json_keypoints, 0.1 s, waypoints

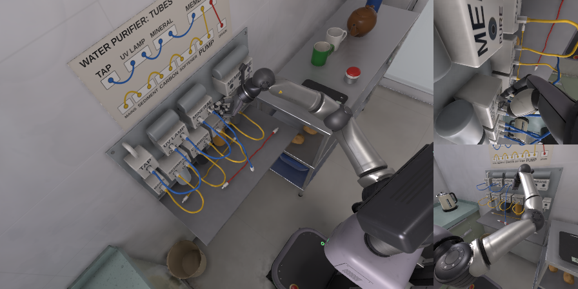R 648 -63 1143, 70 72 1, -8 9 -99, 0, tips 8 34 102, 13 53 106, 6 37 52, -8 37 47. Base. Camera 211 270 1786, 43 -31 -85, -75 -65 -15
{"arm": {"points": [564.9, -148.9, 1142.7, 649.2, -63.5, 1153.4, 647.6, -61.8, 1133.6], "thumb": [8.1, 33.9, 102.4], "index": [12.7, 52.9, 106.1], "middle": [5.6, 37.4, 52.3], "ring": [-8.5, 36.5, 47.1]}, "base": [0.0, 0.0, 0.000]}

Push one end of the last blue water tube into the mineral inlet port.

{"arm": {"points": [559.6, -145.6, 1139.2, 645.0, -61.6, 1151.2, 643.8, -59.9, 1131.3], "thumb": [17.1, 62.3, 86.4], "index": [20.4, 15.8, 84.6], "middle": [5.6, 37.4, 52.2], "ring": [-8.5, 36.1, 47.8]}}
